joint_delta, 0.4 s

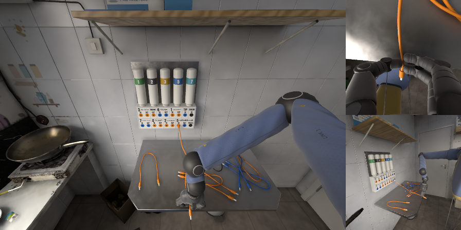R joints 94 19 -122 133 -66 -27 -80, 491 -35 23, 16 3 -99, 17 -99 0, 1, tips 0 -13 159, 15 9 161, -15 11 159. Torso joints 721. Base. Head 7 31. Camera 147 7 780, 85 11 -51, 13 -99 0

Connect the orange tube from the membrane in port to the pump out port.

R530502515520491531520499t500504497i500496498m500499500 T497 B500500500 E500500
